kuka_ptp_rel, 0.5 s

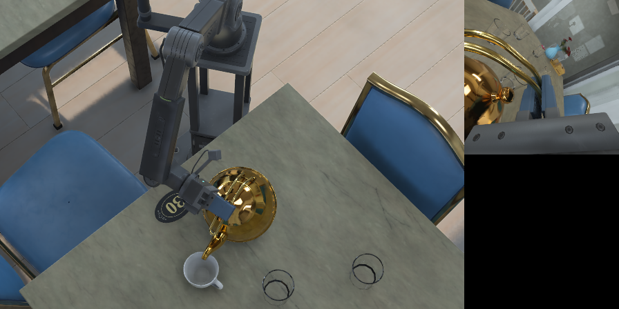R joints 7 49 93 100 78 -27, 509 124 969, 38 92 -5, 42 -12 90, 6. Camera 1130 232 2674, -41 -7 -91, -21 98 2

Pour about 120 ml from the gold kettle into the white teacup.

PTP_REL {A1 0.17, A2 1.19, A3 -4.09, A4 -1.68, A5 -0.60, A6 10.29}
GRIP(0.0)
